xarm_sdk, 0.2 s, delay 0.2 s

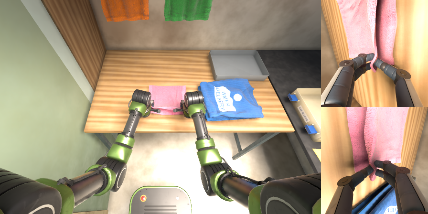R 618 -142 51, 65 9 -75, 75 11 66, 0, tips 0 -9 144, 12 7 144, -12 7 143. L 621 62 51, 63 -18 -75, -73 21 -66, 0, tips 0 7 143, 12 -7 144, -12 -7 144. Base. Head 0 57. Camera 104 0 860, 54 0 -84, 0 -100 0
right.set_servo_cartesian([617.7, -142.3, 51.0, 139.0, 0.1, 98.1])
right.set_gripper_position(0)
right.move_thumb(0.0, -9.1, 143.6)
right.move_index(11.5, 7.2, 143.9)
right.move_middle(-11.5, 6.9, 143.4)
left.set_servo_cartesian([621.0, 61.7, 50.9, -139.0, -0.2, -106.1])
left.set_gripper_position(0)
left.move_thumb(0.0, 6.6, 142.8)
left.move_index(11.5, -6.6, 144.3)
left.move_middle(-11.5, -6.9, 144.1)
base.move(0.0, 0.0, 0.0)
head.move(0.1, 57.4)

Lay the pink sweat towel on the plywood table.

right.set_servo_cartesian([603.3, -147.0, 41.6, 141.1, -0.2, 98.1])
right.set_gripper_position(1)
right.move_thumb(0.0, -11.1, 142.6)
right.move_index(11.5, 12.2, 144.9)
right.move_middle(-11.5, 12.9, 144.4)
left.set_servo_cartesian([608.7, 59.9, 43.0, -140.6, -0.1, -106.6])
left.move_thumb(0.0, 10.6, 143.7)
left.move_index(11.5, -11.6, 145.3)
left.move_middle(-11.5, -11.8, 145.1)
base.move(0.0, 0.1, 0.0)
